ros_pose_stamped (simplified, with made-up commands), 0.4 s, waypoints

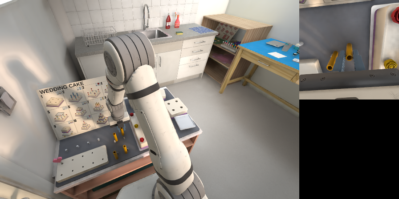R 476 121 73, 1 0 -100, 2 -100 0, 19. Base. Camera 1 121 744, 68 -26 -69, -36 -93 0
pose: {position: {x: 0.4756, y: 0.1205, z: 0.0734}, orientation: {x: -1.000, y: -0.012, z: -0.003, w: 0.002}}
gripper: {position: 0.0189}
base: {forward: 0.0000, left: 0.0000, turn_left: 0.000}

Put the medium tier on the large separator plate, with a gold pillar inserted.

pose: {position: {x: 0.4758, y: 0.1206, z: 0.0781}, orientation: {x: -1.000, y: -0.013, z: -0.003, w: 0.002}}
gripper: {position: 0.0094}
